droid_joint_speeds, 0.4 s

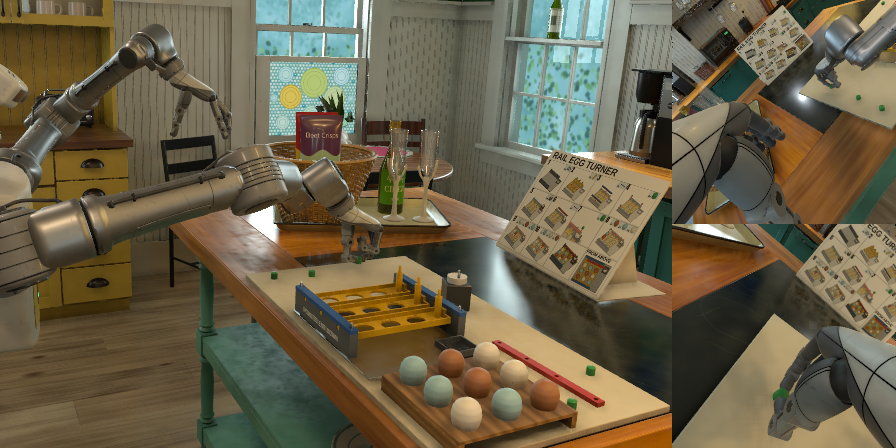R joints 104 21 -103 65 79 -54 75, 828 48 36, 0 0 -100, 100 1 0, 0, tips 18 39 121, 19 63 123, 7 47 74, -11 44 65. L joints 69 88 -22 117 100 -90 32, 543 361 295, 0 0 -100, -94 34 0, 104, tips 9 10 133, 25 -112 135, 6 -113 135, -11 -113 131. Torso joints 569. Base. Camera 55 -1334 561, 44 86 -27, 89 -44 4

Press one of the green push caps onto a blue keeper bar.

[0.10, 0.45, -0.03, 0.39, 0.04, 0.03, -0.07, 1.00, 0.000, 0.000, 0.000, 0.000, 0.000, 0.000, 0.000, 0.001, -0.012, 0.000, 0.003, -0.010, 0.00, 0.00, 0.00, 0.00, 0.00, 0.00, 0.00, 0.00, 0.000, 0.000, 0.000, 0.000, 0.000, 0.000, 0.000, 0.000, 0.000, 0.000, 0.000, 0.000, 0.001, 0.000, 0.000, 0.000]
